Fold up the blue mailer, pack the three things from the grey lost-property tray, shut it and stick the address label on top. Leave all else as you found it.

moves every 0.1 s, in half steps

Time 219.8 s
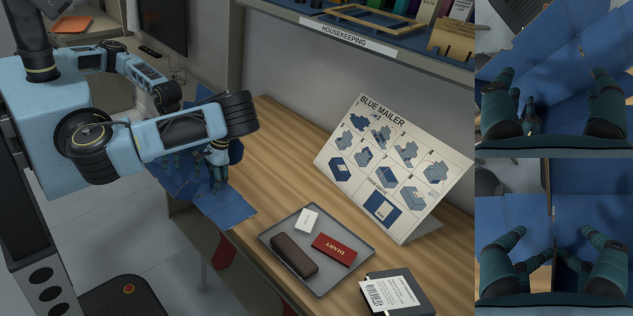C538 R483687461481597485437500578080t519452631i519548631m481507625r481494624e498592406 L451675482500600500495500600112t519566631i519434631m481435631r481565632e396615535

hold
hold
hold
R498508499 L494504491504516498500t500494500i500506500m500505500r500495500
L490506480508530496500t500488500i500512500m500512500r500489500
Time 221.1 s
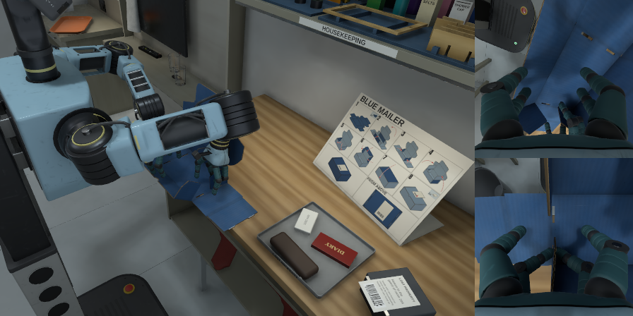C538 R483687461481597485438500578080t519452631i519548631m481507625r481494624e498592406 L446678472512599511546485587076t519546632i519454632m481454632r481547632e402614532

L485510474511544496500t500502499i500498499m500498499r500501499
L483508472511544496500
L485508474510544493500
L483508472510544493500m500497500r500502500
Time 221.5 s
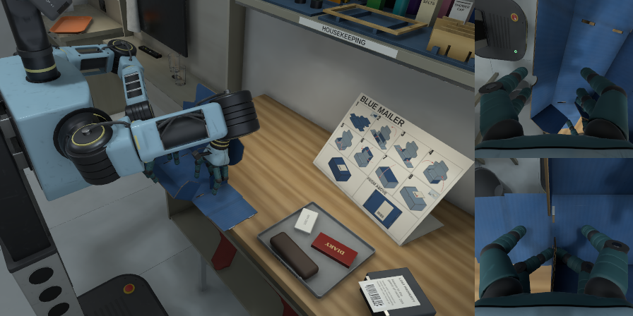C538 R483687461481597485437500578080t519452631i519548631m481507625r481494624e498592406 L444680468517598514565478573077t519547631i519454631m481454631r481546631e406613529

L487508475510544493500i500499500
L491510478510542493500
L501518488512536491500
L516524502511526488500
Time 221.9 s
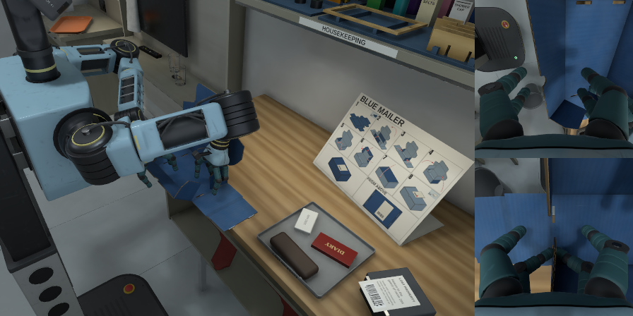C538 R483687461481597485437500578080t519452631i519548631m481507625r481494624e498592406 L443682464527595515581470550079t519548631i519452631m481452631r481548631e408612527

L528524516508516489500
L535516527506506492500
L532500527
L527486523499498502500
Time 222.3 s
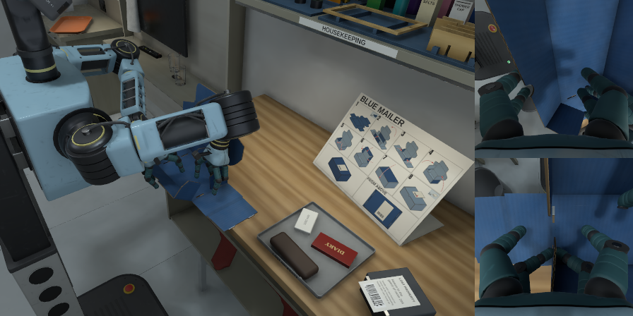C538 R483687461481597485437500578080t519452631i519548631m481507625r481494624e498592406 L448685467532593517582464543080t519548631i519452631m481452631r481548631e408612528

L526478522493494512500
L526478525490488520500
L528482526486486525500e490486510
L528486526483486525500i500503501e490490510
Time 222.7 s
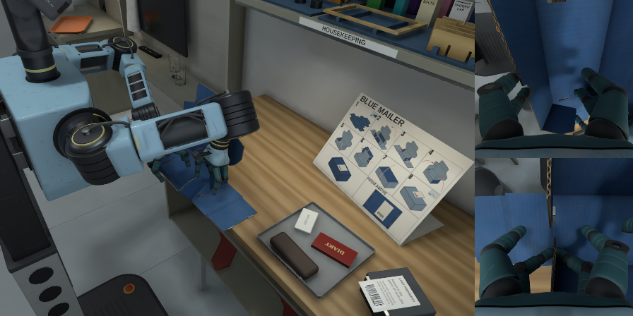C538 R483687461481597485438500578080t519452631i519548631m481507625r481494624e498592406 L452681471522597514583474550081t519548631i519450631m481452631r481548631e406610529

L528490526482486524500e492494507
L529494527482486524500i500504501
L528496529483488522500
L527500528484488521500
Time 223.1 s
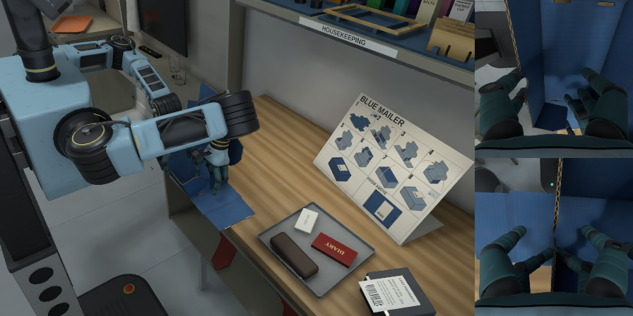C538 R483687462481597485437500578080t519452631i519548631m481507625r481494624e498592406 L457680476507600504581492558080t519548631i519451631m481451631r481548631e405609530

L518502519489492514500i500503500m500502500
hold
L503500502i500503500m500504501
Lm500505501
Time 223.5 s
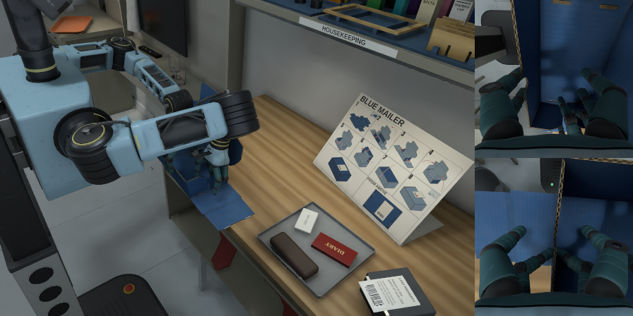C538 R483687462481597485437500578080t519452631i519548631m481507625r481494624e498592406 L459680478500600499579500561079t519548631i519452631m481450631r481548631e405610530

hold
Lm500505501
Rt500519500i500483500
Rt500523501i500484501 Lm500505500
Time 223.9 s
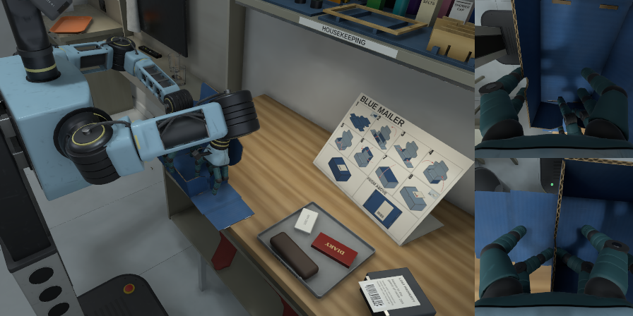C538 R483687462481597485438500578075t519455631i519546631m481507625r481494624e498592406 L459680478500600499579500561079t519548631i519453631m481451631r481548631e405610530

Rt500524500i500482499 Lm500506500
Rt500521499i500483498
Rt500520498i500483497 Li500501500
Rt500520497i500483496
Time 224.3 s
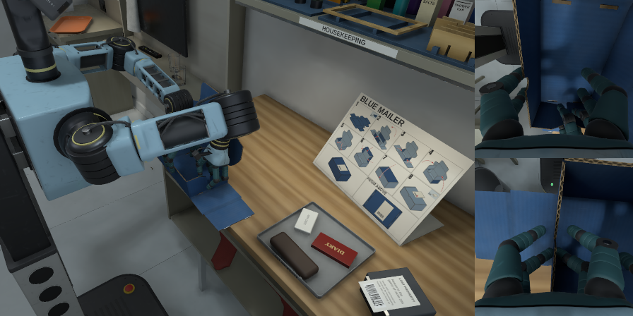C538 R483687462481597485438500578024t519484631i519524630m481507625r481494624e498592406 L459680478500600499579500561078t519548631i519453631m481452631r481548631e405610530

Rt500516496i500484495
Ri500484494
Ri500486494 Li500499500m500505501
Ri500486493
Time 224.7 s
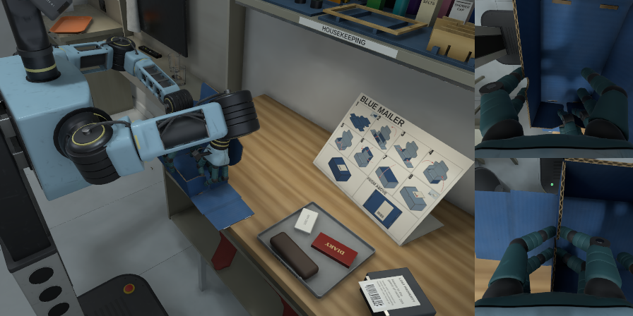C538 R483687462481597485438500578000t519497628i519512627m481507625r481494624e498592406 L459680478500600499579500561078t519548631i519453631m481452631r481548631e405610530

Rt500507497i500485492
Rt500510496i500486493
Rt500513494 Lm500506500
Rt500515492
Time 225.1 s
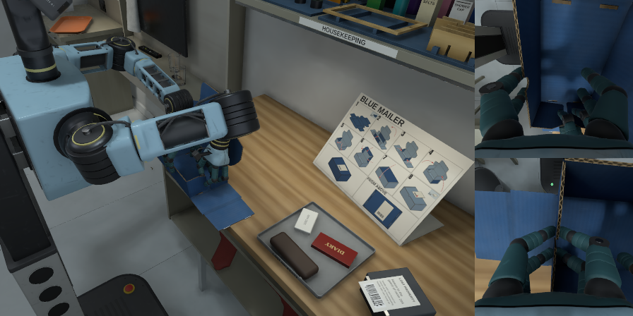C538 R483687462481597485438500578000t519497629i519511626m481507625r481494624e498592406 L459680478500600499579500561079t519548631i519453631m481452631r481548631e405610530

Rt500517490
hold
hold
hold
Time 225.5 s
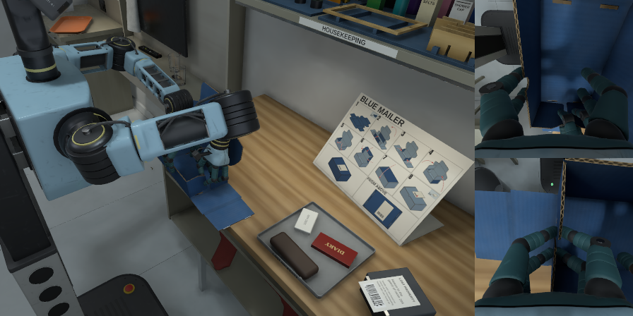C538 R483687462481597485437500578000t519500628i519513627m481507625r481494624e498592406 L459680478500600499579500561079t519548631i519453631m481452631r481548631e405610530

hold
R498508496502500494500 L484474518498506499500t500511500i500488500m500493501r500511500
R498508496507500488500 L467450537495512496500t500523497i500476497m500478498r500523497
R497510498509500484500 L449440564487512490500t500533489i500466489m500461487r500534489
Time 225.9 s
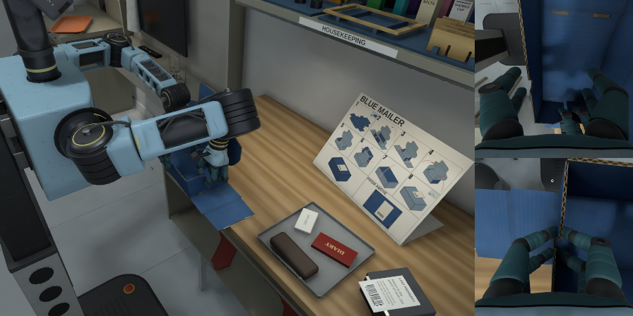C538 R483687461485598488438500578000t519500628i519514627m481507625r481494624e498591406 L456675482502600497582500557108t519563630i519439631m481441631r481561631e402608533

R497510498510500483500 L438450581481510485500t500536483i500462482m500459480r500538482
R495512496512500481500 L432466596473504482500m500472483
R495512496512500481500e500494497 L430480605472502481500t500513491
R496512495512500481500e501498496 L431494608472500481500m500495496
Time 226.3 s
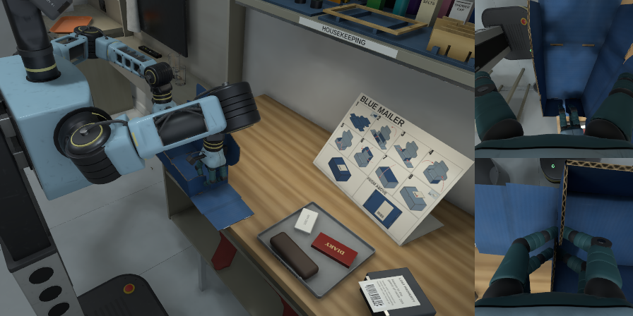C538 R483688462495600494438502578000t518501627i519514627m481507625r481493624e498587405 L447670496511598484583500555112t519593614i519408615m481408615r481592615e376607544

R496512495511500483500e501504498 L432506609473500482500
R496512495507500488500 L433516608473500482500
L437524606475500483500
L452540599478500486500
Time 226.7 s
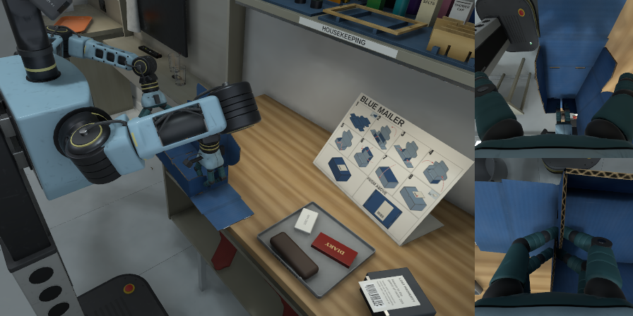C538 R483688462502600499438502579000t518502627i519515627m481507625r481493624e498587404 L434672517522591466583500555112t519594613i519406613m481406613r481594614e350607544

R498510496501498498500 L473556588483500490500
L503570565490500493500
L526576542
L538566509
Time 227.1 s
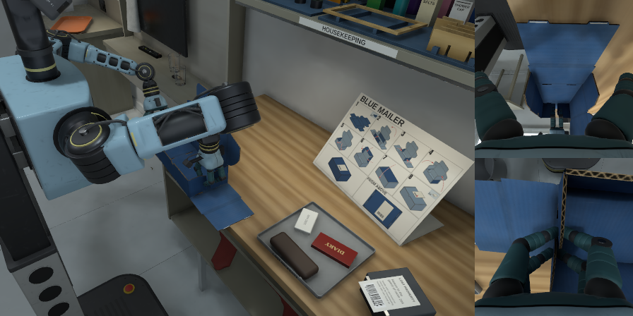C538 R483688462502600499438502578000t518502627i519515627m481507625r481493624e498587403 L435684528526588460583500555112t519594613i519406613m481406613r481594614e347610543

L545546481
L542524461e548508506
L535510454e539504505
L524500465
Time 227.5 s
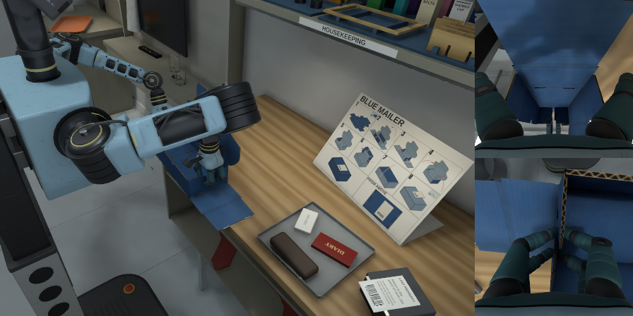C538 R483688462502600499438502578000t518502627i519515627m481507625r481493624e498587403 L442689523526588460584500555112t519594613i519406613m481406613r481594613e355613544

hold
L504498491
hold
Lr500499500
L500500497
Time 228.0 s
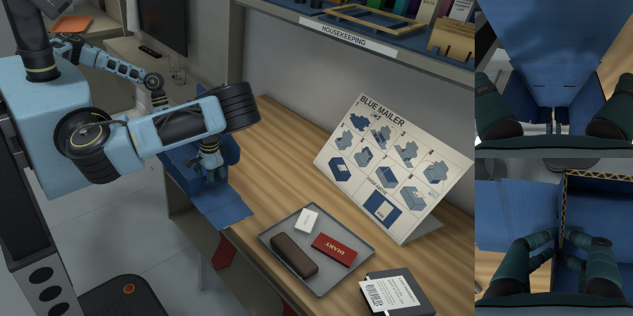C538 R483688462502600499438502578000t518502627i519515627m481507625r481493624e498587403 L443689521526588461583500555112t519594613i519406613m481406613r481594613e357613544

hold
L500498497t500494505i500506505m500507505r500494504
L500490500t500487508i500513508m500501500r500501499
L499484502500502500500t500487508m500499499
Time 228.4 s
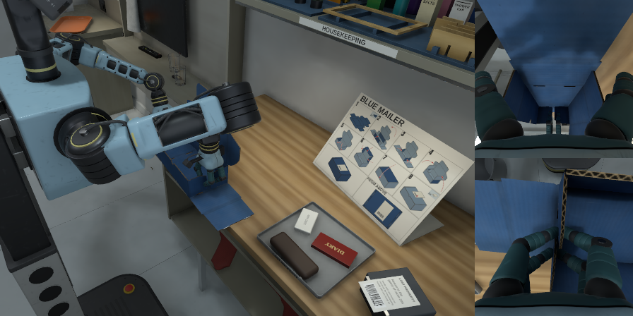C538 R483688462502600499438502578000t518502627i519515627m481507625r481493624e498587403 L443689521526588461583500555112t519588618i519411617m481409616r481589617e357613544

L500484503t500489506i500509504
L499488502t500489507i500510506
L499494502t500488508i500511508
L497494500t500489507i500512508
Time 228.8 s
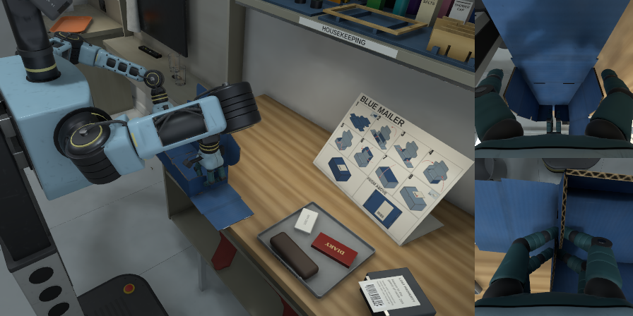C538 R483688462502600499438502578000t518502627i519515627m481507625r481493624e498587403 L443686522526588460584500554112t519573627i519423625m481406613r481591615e356612544

L497496500t500488504i500513506
L497494500t500488502i500514504
L499496502t500489501i500513502
L499496502t500488500i500514501
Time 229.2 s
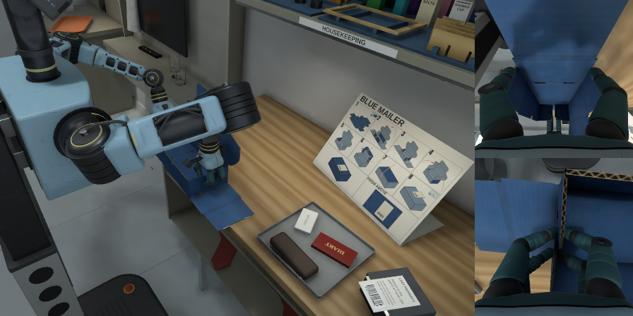C538 R483688462502600499438502578000t518502627i519515627m481507625r481493624e498587403 L442686523526588460584500554108t519560631i519436631m481406613r481591615e356612544

L499496502t500488500i500512500
Lt500489500i500512500
L498496499t500488500i500511500
L498498499t500488500i500512500
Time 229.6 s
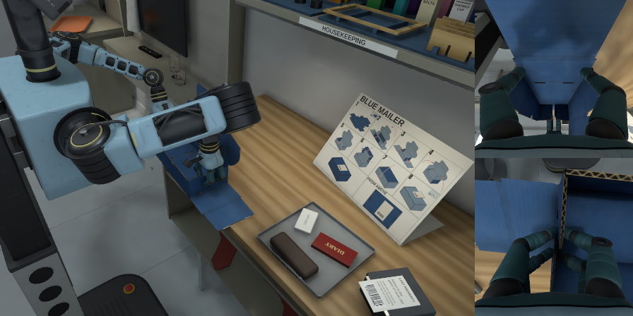C538 R483688462502600499438502578000t518502627i519515627m481507625r481493624e498587403 L442685523526588460584500554077t519545631i519452631m481406613r481591615e355612544

Lt500495500i500512500
Lt500495500i500505500
Li500505500
Lt500496500i500505500m500505504r500495504
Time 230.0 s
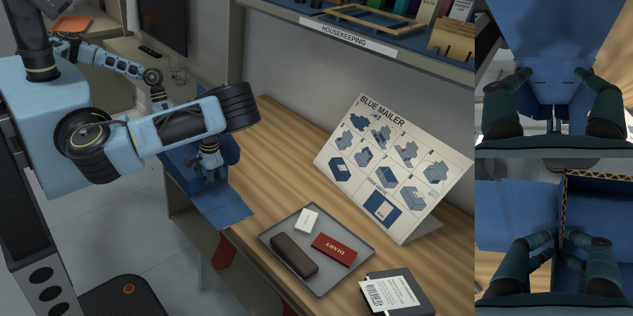C538 R483688462502600499438502578000t518502627i519515627m481507625r481493624e498587403 L442685523526588460584500554060t519537631i519461631m481406613r481591615e355612544

Lt500486498i500521497m500517513r500482512
L501498496t500500499i500501500m500512507r500488507
L502498494t500503500m500511507r500490506
L503500492m500507504r500507495
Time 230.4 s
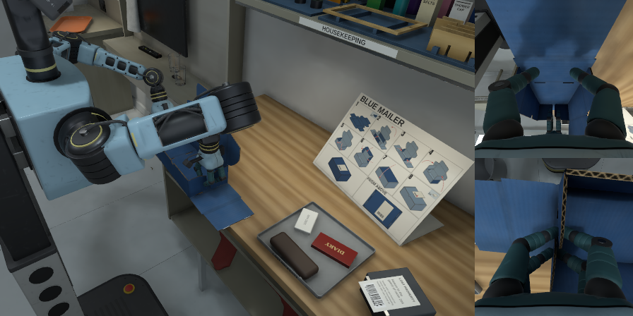C538 R483688462502600499438502578000t518502627i519515627m481507625r481493624e498587403 L442685523526588460584500554048t519533630i519469631m481418622r481579623e355612544

L503500492m500509506
L503500492t500489498i500517497m500510504r500484507
L503498492t500477495i500535489m500527509r500462514
L504498491t500468489i500547478m500545508r500444513
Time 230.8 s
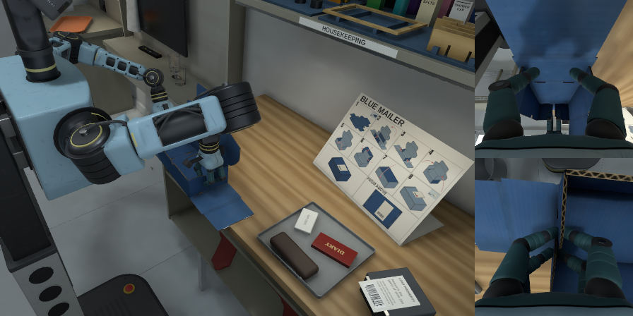C538 R483688462502600499438502578000t518502627i519515627m481507625r481493624e498587403 L442685522526588460584500554031t519525629i519478629m481429627r481572627e356612544

L504500491i500535481m500542506r500450506
L504500491t500521504i500471507m500502499r500496499
L503500492m500514496r500491495
Lt500523506m500511496r500496495
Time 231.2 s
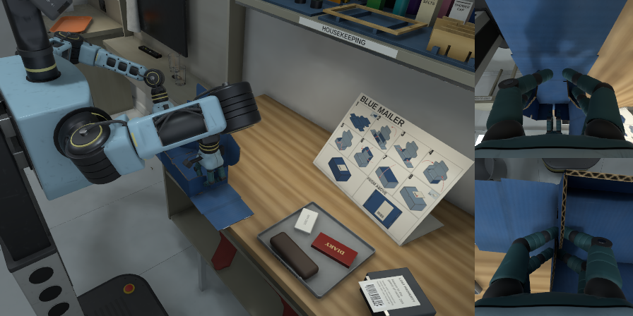C538 R483688462502600499438502578000t518502627i519515627m481507625r481493624e498587403 L443685521526588460584500554028t519526629i519482628m481454632r481541633e356612544

Li500482503m500517496r500490495
Lm500513497r500493497
hold
Lm500505499
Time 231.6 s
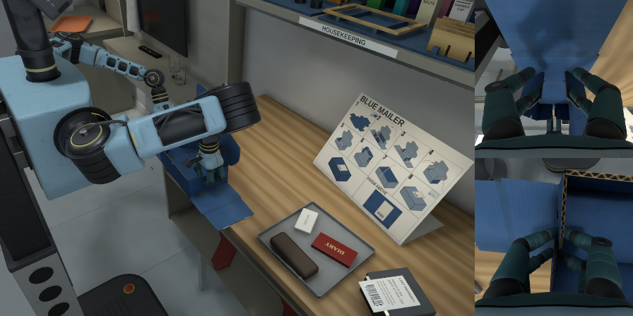C538 R483688462502600499438502578000t518502627i519515627m481507625r481493624e498587403 L443685521526588460584500554055t519536631i519465631m481469629r481533629e356612544

Lm500502500r500498500
Lm500500501r500499501
L501498496m500499501
Lm500498501r500500502
L501498496m500498501
Lm500497502r500501502
Lm500497501r500501501
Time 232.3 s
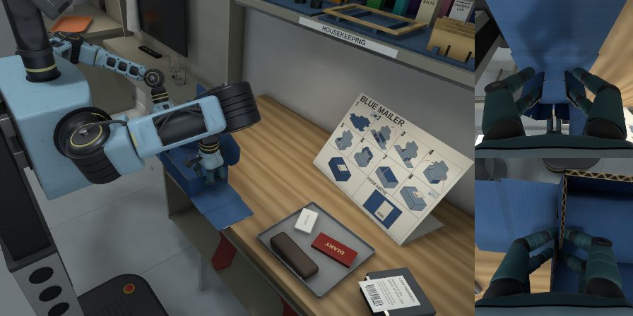C538 R483688462502600499438502578000t518502627i519515627m481507625r481493624e498587403 L443685521526588460584500554055t519536631i519465631m481468630r481533630e356612544

Lm500497501r500501501
Lm500498501r500501501
L504498488m500498501r500501500
L509498474r500501500
